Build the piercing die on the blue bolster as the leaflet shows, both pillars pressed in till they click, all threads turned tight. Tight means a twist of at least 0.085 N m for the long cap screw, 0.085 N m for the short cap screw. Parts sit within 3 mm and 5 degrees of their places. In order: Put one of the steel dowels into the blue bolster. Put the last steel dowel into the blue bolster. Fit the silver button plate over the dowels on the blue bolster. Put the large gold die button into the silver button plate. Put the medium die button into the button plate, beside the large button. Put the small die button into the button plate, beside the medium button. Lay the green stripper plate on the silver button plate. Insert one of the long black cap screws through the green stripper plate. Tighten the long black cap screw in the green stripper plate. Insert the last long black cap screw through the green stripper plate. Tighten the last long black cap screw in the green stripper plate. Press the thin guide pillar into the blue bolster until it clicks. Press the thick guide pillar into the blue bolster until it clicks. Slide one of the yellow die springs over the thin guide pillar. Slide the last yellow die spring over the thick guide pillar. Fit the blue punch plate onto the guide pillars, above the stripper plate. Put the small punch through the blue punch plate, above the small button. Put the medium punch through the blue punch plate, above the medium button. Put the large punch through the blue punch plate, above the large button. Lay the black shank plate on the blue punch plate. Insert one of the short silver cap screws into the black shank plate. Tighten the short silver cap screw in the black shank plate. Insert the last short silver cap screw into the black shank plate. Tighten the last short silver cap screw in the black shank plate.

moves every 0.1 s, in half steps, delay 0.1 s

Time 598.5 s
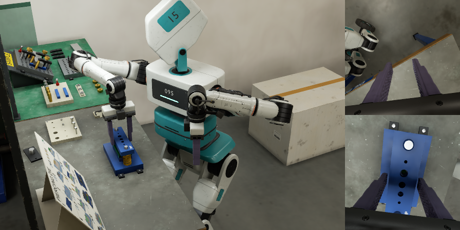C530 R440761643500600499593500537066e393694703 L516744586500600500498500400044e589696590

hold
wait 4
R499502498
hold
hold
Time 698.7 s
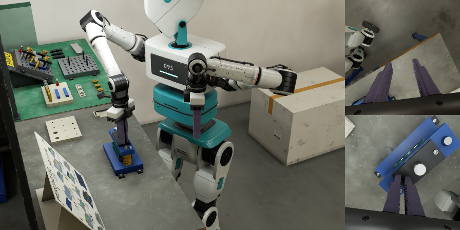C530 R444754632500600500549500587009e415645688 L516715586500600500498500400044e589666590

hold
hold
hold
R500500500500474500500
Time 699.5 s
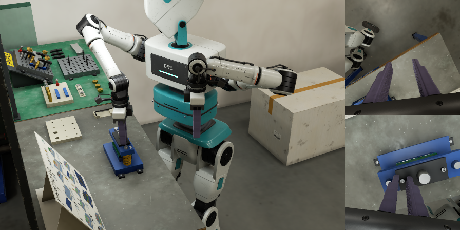C530 R444754632500600500494500600017e411649689 L516715586500600500498500400044e589666590

R500500500500384500500
R500502500500384500500
R500502500500384500500e482526502
R500500500500384500500
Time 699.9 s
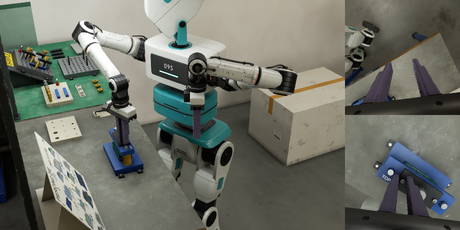C530 R444754632500600500419500559017e405656689 L516715586500600500498500400044e589666590

R500500500500384500500
R500500500500384500500
R500500500502384499500e487522502
R500500500502384499500
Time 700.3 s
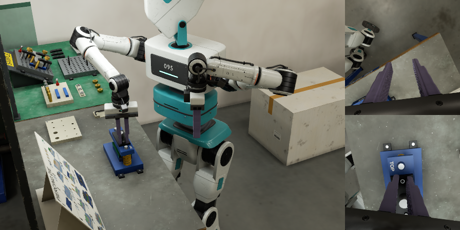C530 R444754632500600500403500476017e401662689 L516715586500600500498500400044e589666590

R500500500500384500500
R500502500500384500500e491518501
R500500500500384500500
R500500500502384499500
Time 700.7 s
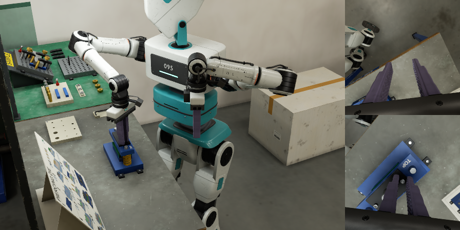C530 R444754632500600500457500410017e399667689 L516715586500600500498500400044e589666590

R500500500502384499500
R500500500500384500500e494512502
R500500500500384500500
R500500500500384500500
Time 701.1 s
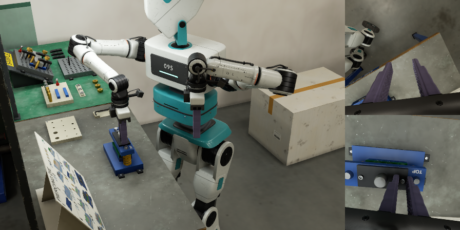C530 R444754632500600500541500409017e397671690 L516715586500600500498500400044e589666590

R500500500500384500500
R500500500500384500500e497512499
R500500500500384500500
R500500500500384500500
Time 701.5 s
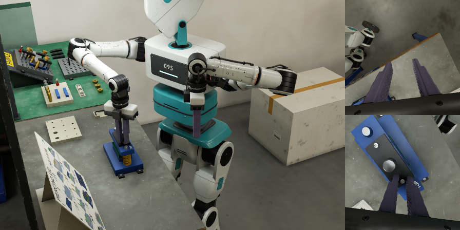C530 R444754632500600500596500473017e396674690 L516715586500600500498500400044e589666590

R500502500500384500500
R500500500500410500483e501506497
R500500500500456500500
hold
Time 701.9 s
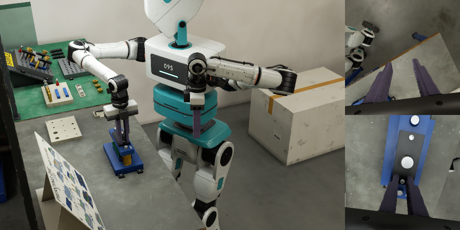C530 R444754632500600500590500544017e396677690 L516715586500600500498500400044e589666590

hold
hold
hold
R500500500501526502500
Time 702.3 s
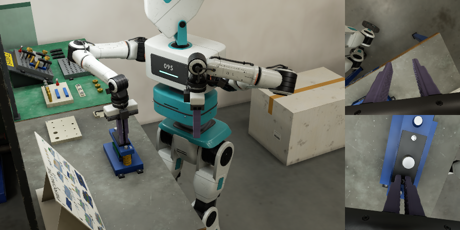C530 R444754632500600500589500545008e396677690 L516715586500600500498500400044e589666590

R500500500501572502500
R500500500500606500500
R500500500500616500500e502482503
R500500500500616500500
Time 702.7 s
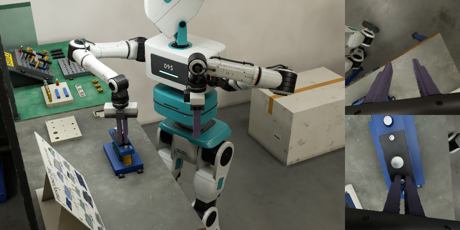C530 R444754632500600500599500489008e396676689 L516715586500600500498500400044e589666590

R500500500500616500500
R500500500500616500500
R500500500500616500500e504482502
R500500500500616500500
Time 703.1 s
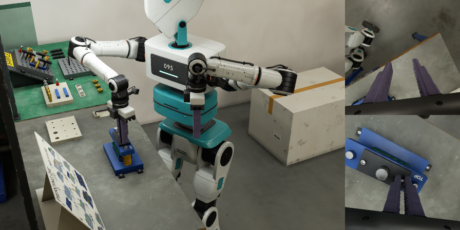C530 R444754632500600500556500417008e397673689 L516715586500600500498500400044e589666590

R500500500500616500500
R500500500500616500500e507480500
R500500500500616500500
R500500500501616502500
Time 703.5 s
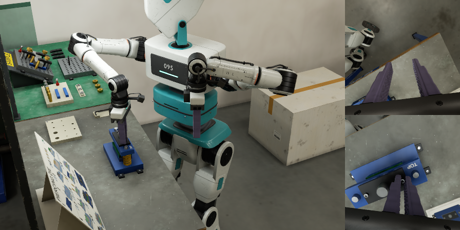C530 R444754632500600500472500404008e398669690 L516715586500600500498500400044e589666590

R500500500501616502500
R500500500500616500500e512474499
R500500500500616500500
R500500500500616500500
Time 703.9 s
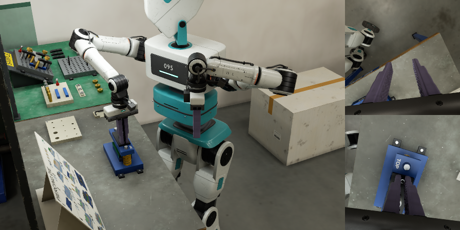C530 R444754632500600500408500460008e400664689 L516715586500600500498500400044e589666590

R500500500501616502500
R500500500501616502500e518472498
R500500500499616503500
R500500500499616503500
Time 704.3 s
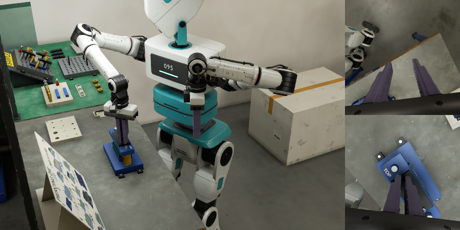C530 R444754632500600500411500545008e403659689 L516715586500600500498500400044e589666590

R500500500500616500500
R500500500500616500500e523468499
R500500500500616500500
R500500500501616502500
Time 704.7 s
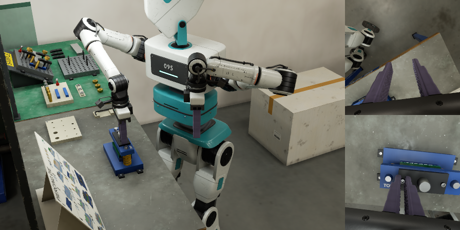C530 R444754632500600500478500597008e407653689 L516715586500600500498500400044e589666590

R500500500501616502500
R500500500500590500500
R500500500500544500500
hold
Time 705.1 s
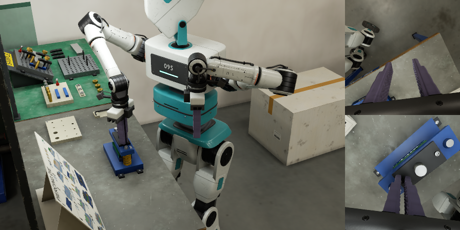C530 R444754632500600500548500588008e413647688 L517715586500600500498500400044e589666590

hold
R500500500500498500510
R500500500500498500509
hold
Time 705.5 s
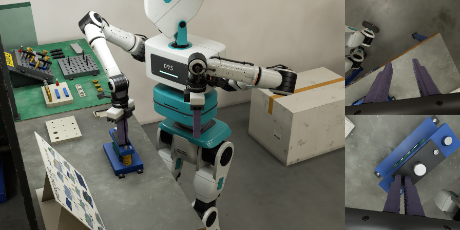C530 R444754632500600500549500587008e413647688 L516715586500600500498500400044e589666590

hold
hold
hold
R500500500500492500500
R500500500500452500500
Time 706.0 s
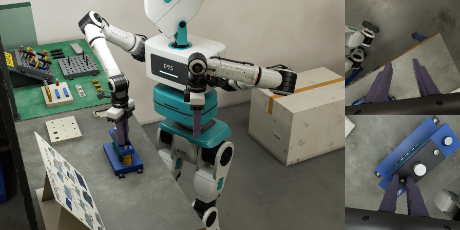C530 R444754632500600500549500587017e413647688 L516715586500600500498500400044e589666590

R500500500500408500500
R500502500500388500500
R500500500500386500500
R500500500500384500500e479526502
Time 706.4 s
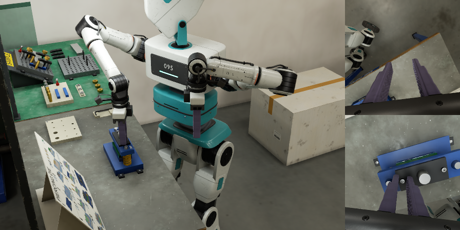C530 R444754632500600500494500600017e409652689 L516715586500600500498500400044e589666590

R500500500500384500500
R500500500500384500500
R500500500499384498500
R500500500499384498500e485524503
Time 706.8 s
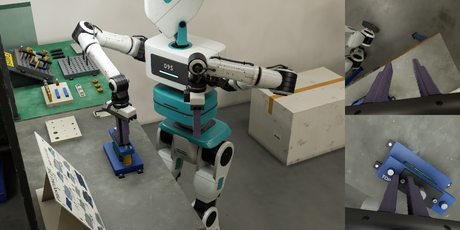C530 R444754632500600500419500559017e404658689 L517715586500600500498500400044e589666590

R500502500500384500500
R500500500500384500500
R500500500500384500500
R500500500500384500500e490520500
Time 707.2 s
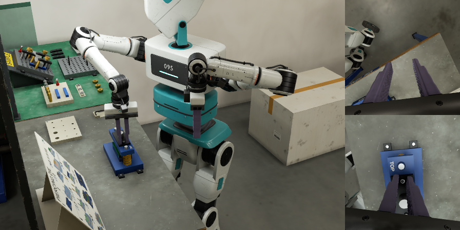C530 R444754632500600500403500476017e401663690 L517715586500600500498500400044e589666590

R500500500500384500500
R500500500500384500500
R501502502502384499500e494518499
R500500500500384500500
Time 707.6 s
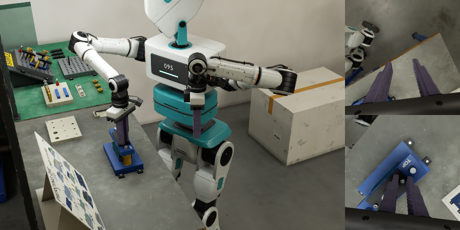C530 R444754632500600500456500410017e398668690 L517715586500600500498500400044e589666590

R500500500500384500500
R500500500500384500500
R499500498500384500500e496514498
R500500500500384500500
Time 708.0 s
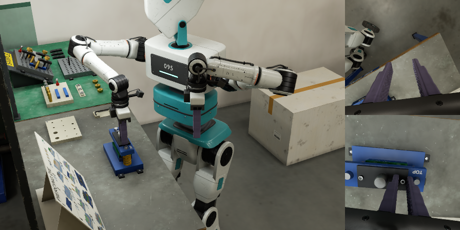C530 R444754632500600500541500409017e397672690 L516715586500600500498500400044e589666590

R502500499500384500500
R500502500500384500500
R500500500500384500500e501508497
R500500500501384502500
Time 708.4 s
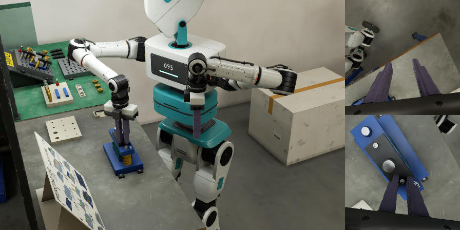C530 R444754632500600500596500473017e396676690 L516715586500600500498500400044e589666590

R500500500500392500483
R500500500500432500500
hold
R501500502500496500500
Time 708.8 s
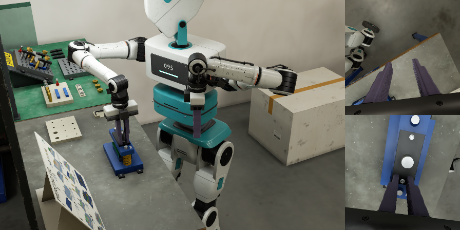C530 R444754632500600500590500544014e396678690 L516715586500600500498500400044e589666590

R500500500500508500500
R500500500500550500500
R500500500500592500500e504486499
R500500500500612500500
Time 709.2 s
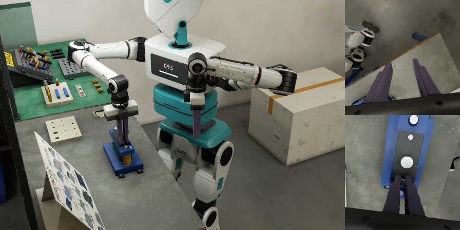C530 R444754632500600500595500531009e396678689 L516715586500600500498500400044e589666590

R500500500500616500500
R500500500500616500500
R500500500500616500500e506480498
R500500500500616500500
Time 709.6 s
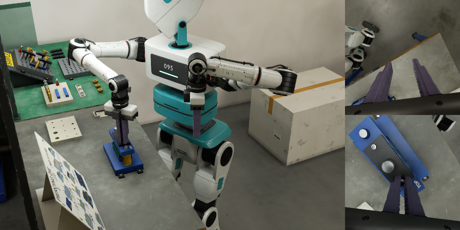C530 R444754632500600500586500449009e396675690 L516715586500600500498500400044e589666590

R500500500500616500500
R500500500500616500500
R500500500500616500500e509480499
R500500500500616500500
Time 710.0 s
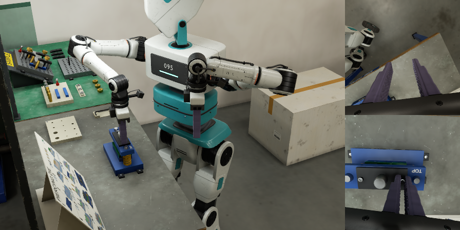C530 R444754632500600500515500401009e397671690 L516715586500600500498500400044e589666590

R500500500500616500500
R500500500500616500500e509478499
R500500500500616500500
R500500500500616500500
